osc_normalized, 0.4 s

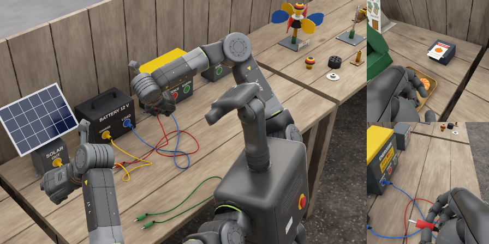R 490 -130 222, 43 -9 -90, -44 -89 -12, 2, tips 18 34 106, 19 57 108, 6 45 63, -10 42 56, -22 41 51. L 468 338 287, 21 -37 -90, -77 -64 8, 12, tips 17 -28 106, 17 -66 108, 6 -43 74, -10 -40 66, -21 -39 59. Base. Camera -244 975 1236, 38 -68 -63, -87 -49 0

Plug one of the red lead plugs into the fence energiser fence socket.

[0.023, -0.580, -0.304, 0.139, -0.059, 0.112, 1.00, 0.002, 0.015, -0.006, -0.001, -0.013, -0.008, 0.000, 0.000, 0.000, 0.000, 0.000, 0.000, 0.000, 0.000, 0.000, 0.001, -0.003, 0.000, 0.000, 0.000, 0.000, 0.75, 0.000, 0.000, 0.000, 0.000, 0.000, 0.000, 0.000, 0.000, 0.000, 0.000, 0.000, 0.000, 0.000, 0.000, 0.000, 0.000, 0.000, 0.000]
